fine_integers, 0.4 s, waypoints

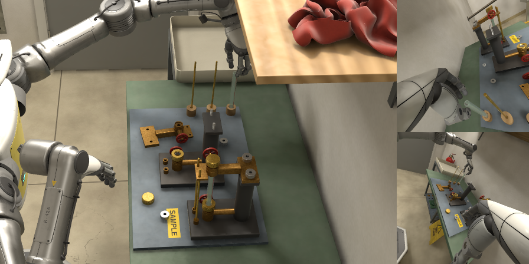R 312 -260 298, 0 0 -100, 79 61 0, 104, tips 9 -10 133, 25 112 135, 7 113 135, -11 113 131. L 805 314 209, 0 0 -100, -46 89 0, 29, tips 15 -28 134, 25 -73 136, 7 -73 136, -11 -44 72. Base. Camera 385 -1308 1472, 14 72 -68, 99 -14 5
31237,-25982,29777,-13919,-28162,9,10370,875,-1001,13306,2488,11227,13491,651,11269,13534,-1136,11310,13134,80470,31377,20863,-7463,30494,10,2942,1483,-2768,13383,2537,-7321,13578,658,-7338,13559,-1082,-4363,7151,0,0,0

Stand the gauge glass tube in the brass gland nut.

31275,-25945,29774,-13917,-28161,13,10370,877,-993,13308,2491,11222,13493,655,11266,13535,-1140,11305,13136,80567,31329,17667,-7459,30488,-8,2954,1494,-2741,13388,2563,-7412,13603,657,-7355,13565,-1082,-4380,7113,-4,16,1
